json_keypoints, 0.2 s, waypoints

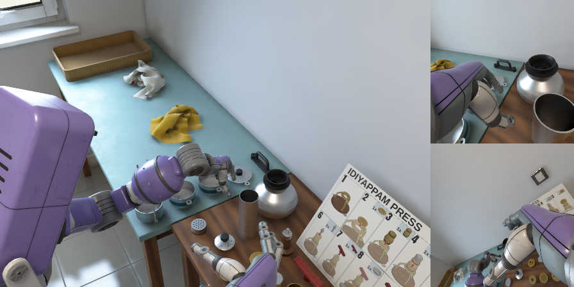R 423 -43 1314, -8 97 -23, 100 7 -5, 96, tips 15 -12 123, 21 106 124, 4 106 125, -13 107 122. L 579 408 970, 31 -17 -94, -53 -85 -2, 33, tips 15 -13 125, 15 -79 125, 6 -44 73, -10 -40 65. Camera 279 -441 1855, 22 75 -63, 96 -30 -1
{"right": {"points": [432.5, -158.9, 1341.4, 365.2, -46.5, 1316.9, 480.8, -38.5, 1310.9], "thumb": [15.0, -12.0, 123.1], "index": [21.1, 105.6, 124.2], "middle": [4.0, 106.3, 125.3], "ring": [-12.5, 106.7, 121.6]}, "left": {"points": [541.5, 428.0, 1082.2, 564.8, 385.4, 969.3, 592.8, 430.5, 970.6], "thumb": [15.1, -13.1, 124.6], "index": [15.1, -78.5, 125.4], "middle": [6.2, -43.9, 73.2], "ring": [-9.8, -40.1, 65.3]}}

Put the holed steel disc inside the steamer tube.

{"right": {"points": [432.3, -158.9, 1341.4, 365.3, -46.4, 1316.7, 480.9, -38.6, 1310.9]}, "left": {"points": [493.9, 429.2, 1060.9, 515.2, 382.3, 948.5, 547.5, 431.7, 949.6], "thumb": [15.0, -8.7, 124.6], "index": [15.1, -82.9, 125.4], "middle": [6.2, -43.8, 73.2], "ring": [-9.8, -40.1, 65.7]}}
